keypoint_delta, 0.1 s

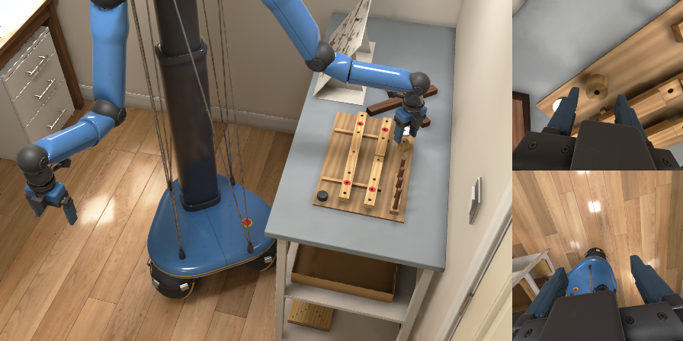R -572 1250 993, 0 100 0, -96 0 29, 94. L 493 1362 1414, 0 100 0, -88 0 -47, 54. Base. Camera 2229, -1 73 68, 100 1 0

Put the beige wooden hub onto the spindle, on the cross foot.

R500500500 L501518500 B500500500
